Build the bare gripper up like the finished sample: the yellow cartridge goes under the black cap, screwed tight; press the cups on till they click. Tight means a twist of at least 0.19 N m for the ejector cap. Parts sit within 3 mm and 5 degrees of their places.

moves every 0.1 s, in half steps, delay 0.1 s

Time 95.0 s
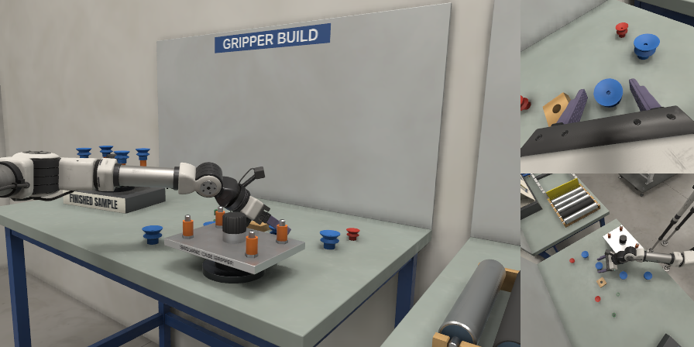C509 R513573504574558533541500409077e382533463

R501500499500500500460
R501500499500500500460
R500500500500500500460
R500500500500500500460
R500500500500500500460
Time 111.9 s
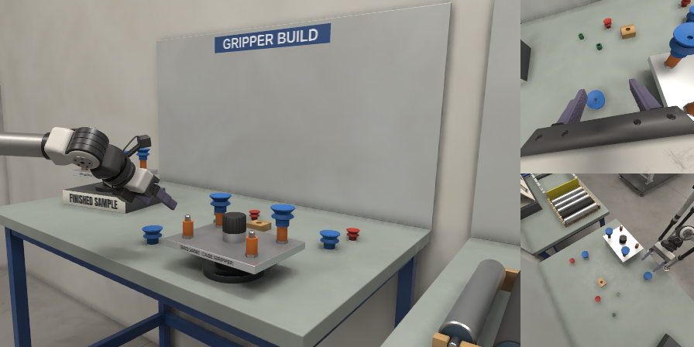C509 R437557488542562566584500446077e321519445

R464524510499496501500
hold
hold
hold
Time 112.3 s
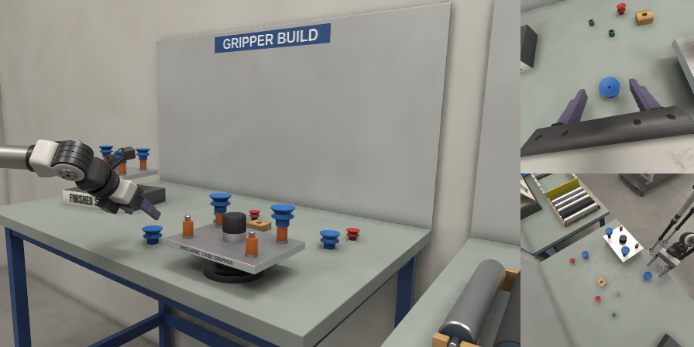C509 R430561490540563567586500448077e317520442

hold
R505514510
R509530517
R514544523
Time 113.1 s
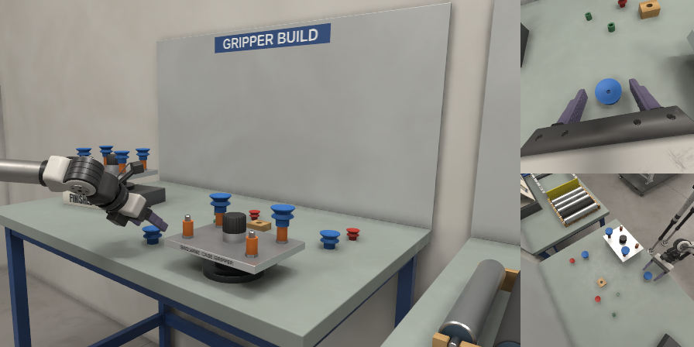C509 R434571496540563566586500448077e321528446

R503506503e503496503
hold
R499500499500498500460
R500500500499498499460
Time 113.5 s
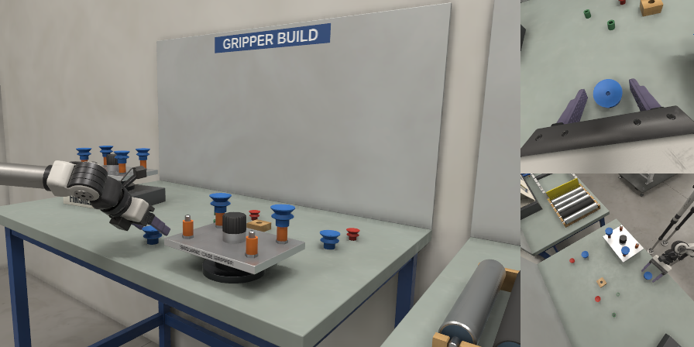C509 R434573497540563566586500448077e322528446

R500498500499500499460
hold
R500500500500500500460
R500500500500500500460
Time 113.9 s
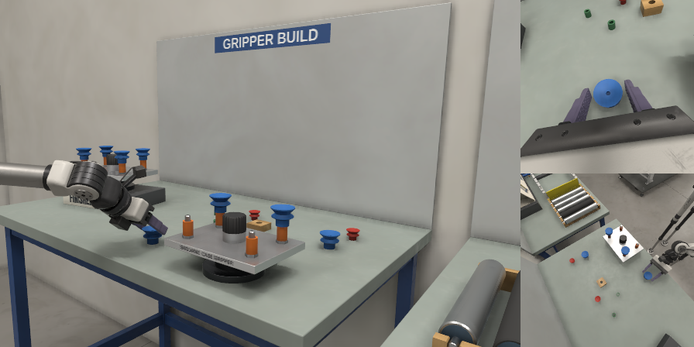C509 R434573497540563566586500449049e322528446

R500500500500500500490
R500500500500500500490
R500498500500500500490
R500488500
R500476500
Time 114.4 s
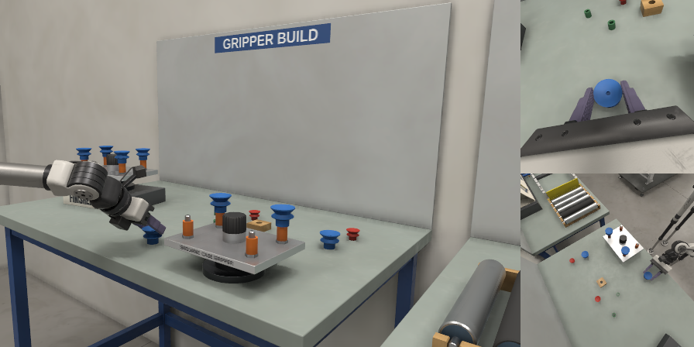C509 R434572497540563566586500449048e322527446

R500462500
R500454500
R500460500
R500472500
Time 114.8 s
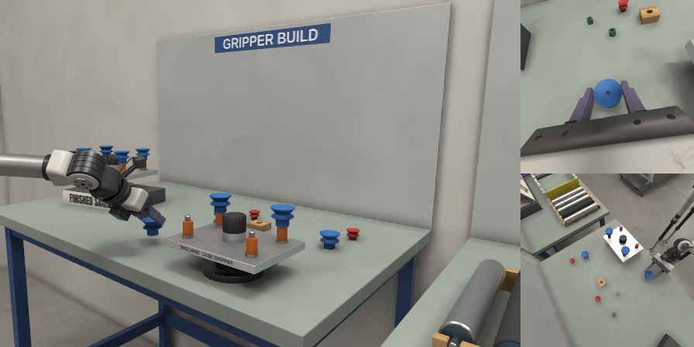C509 R434565497540563566586500449048e322522446

hold
hold
R500500500
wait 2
R504478496500502500500
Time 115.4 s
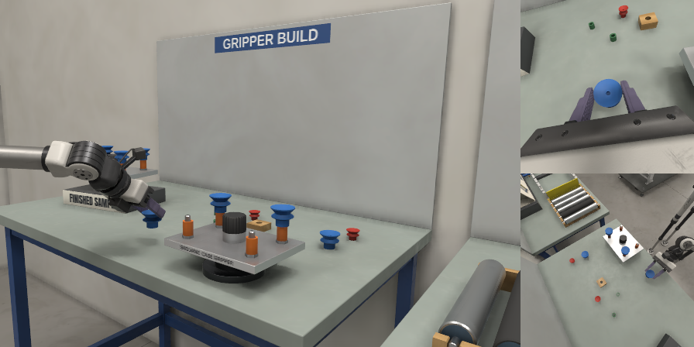C509 R434562497540563566586500449048e322522446

R511456491500506500500e503466497
R528438472500512500500e513456501
R549434452500518500500e522454506
R565438435500524500500
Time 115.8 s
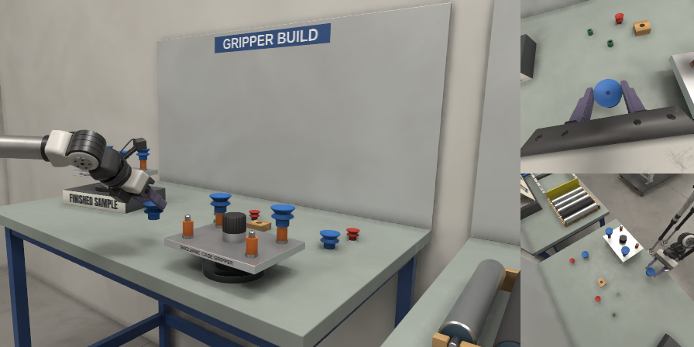C509 R438553493543563564583500444048e324514446

R573446429500528500500
R577454424500530500500
R581460420500530500500
R581464417500532500500e551474522
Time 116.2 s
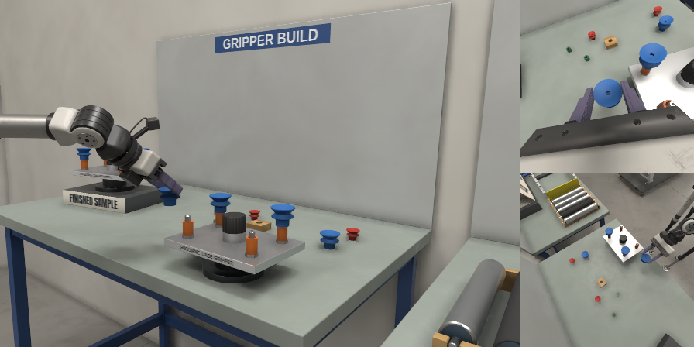C509 R453543479554564555571500429048e332508450

R581470417500532500500e556476522
R581476417500530500500e560480523
R583482416499528499500e568486524
R581488417499526499500
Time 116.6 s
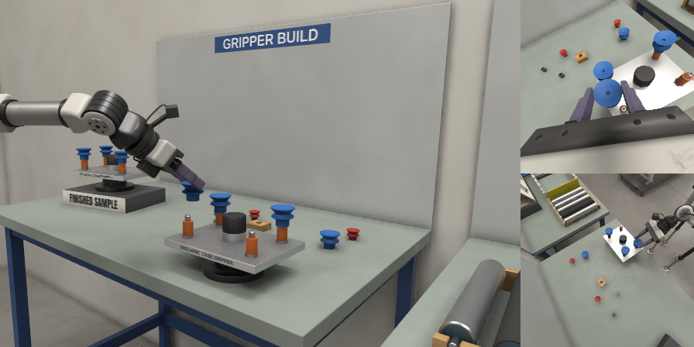C509 R469537462564564542554500416048e345504454

R573492423500522500500
R558498439500516500500
R541500459500510500500
R520500478
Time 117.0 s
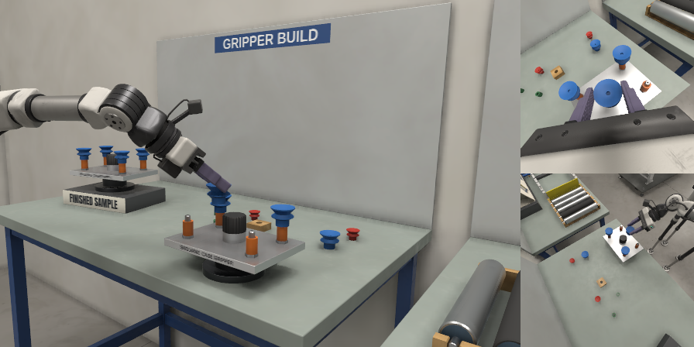C509 R483536448570564533542500409048e357502458

hold
hold
R500500500
hold
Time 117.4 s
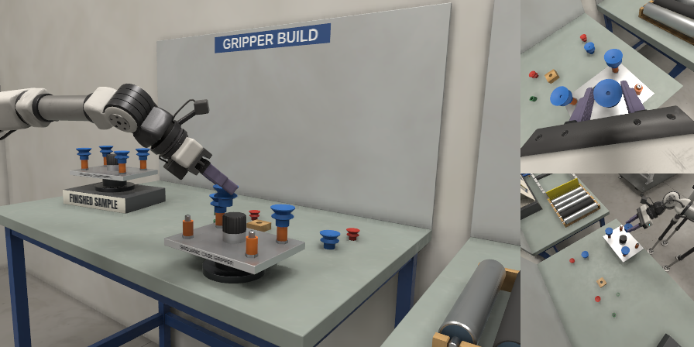C509 R484536446570564532541500409048e358502458

R507502493
R519508482
R534512466
R547512451
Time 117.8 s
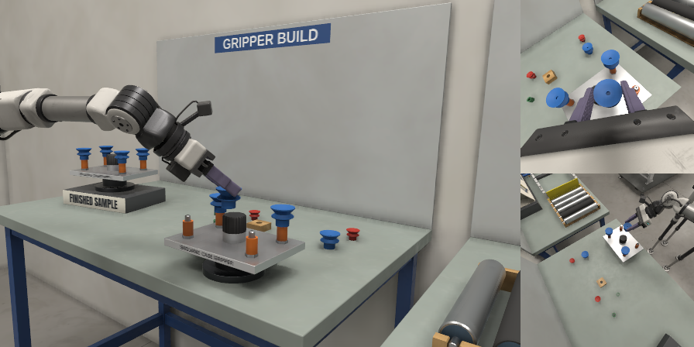C509 R488537442570564532541500409048e363502458

R551512447
R546512453501502499500
R531516466
R516522482
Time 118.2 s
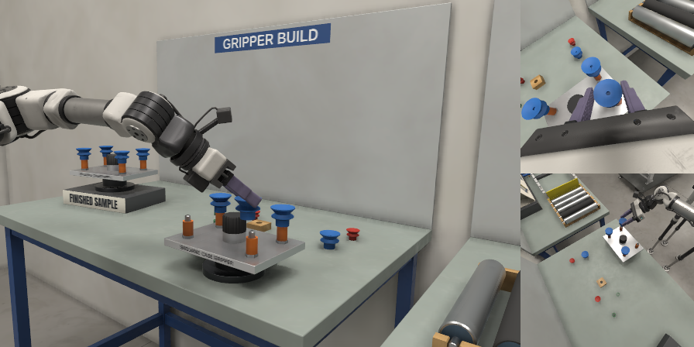C509 R497540433570563532541500409048e377501459

R507522493e511504502
R501518499
R500514500
R500518500
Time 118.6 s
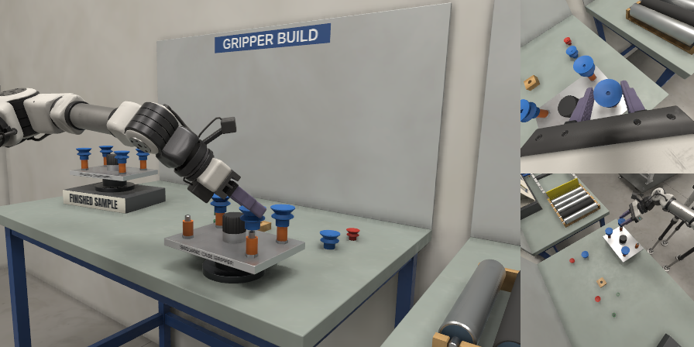C509 R497544432571563532541500409048e378502459

R500518500
hold
hold
hold
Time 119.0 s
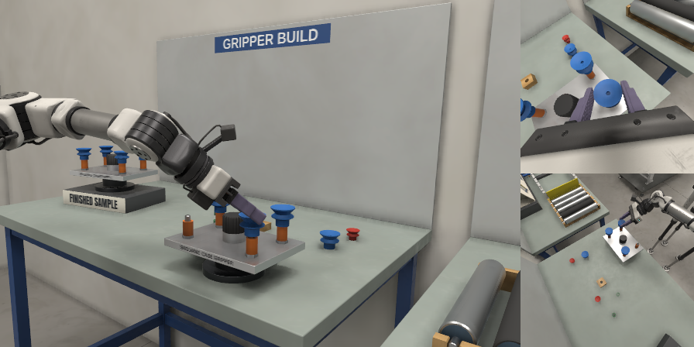C509 R497546432571563532541500409048e379503460

hold
R500506500
R500512500
R500514500
R500510500
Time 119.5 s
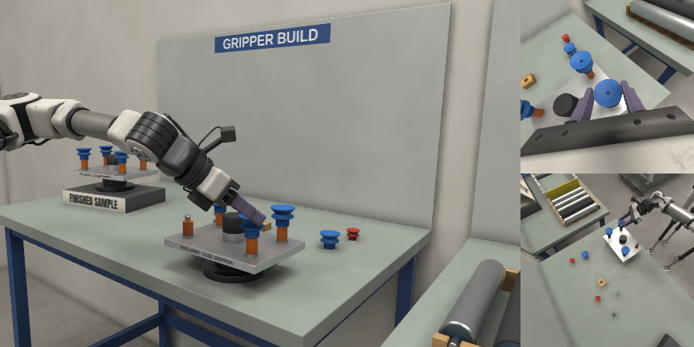C509 R497547432571563532541500409048e379504460

R501510501499500501500
hold
R501504501
R501498501
hold
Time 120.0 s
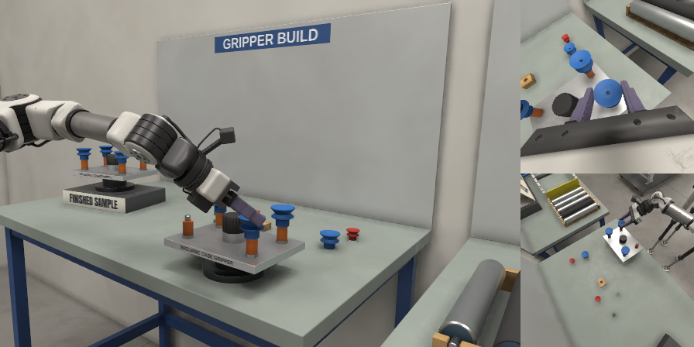C509 R497547432571563531541500409048e379504460

hold
R501496501500500500516
hold
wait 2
R500498500
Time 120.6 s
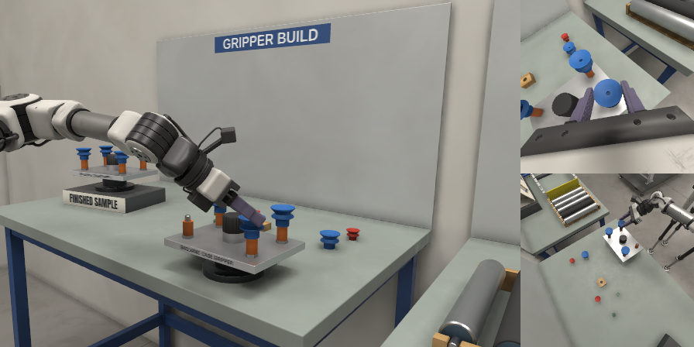C509 R497547432571564531541500409060e379504460

hold
R499498499
R493480496
R488462495
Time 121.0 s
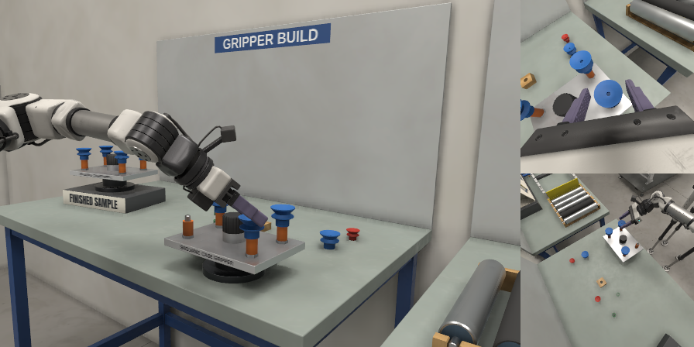C509 R497545432571564531541500409064e378503460

R493456505
R509462519499498501500
R535476545500496503500e517484494
R557488565499494504512
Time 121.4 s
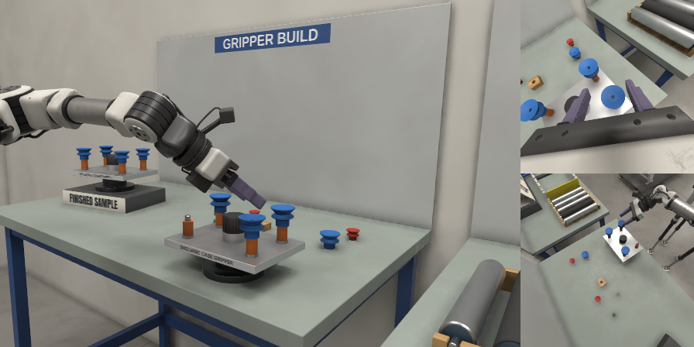C509 R499538436570564532542500409064e378499459

R569502582499494504500
R575512587497492503500
R575520590499492504500
R576526589497492506500
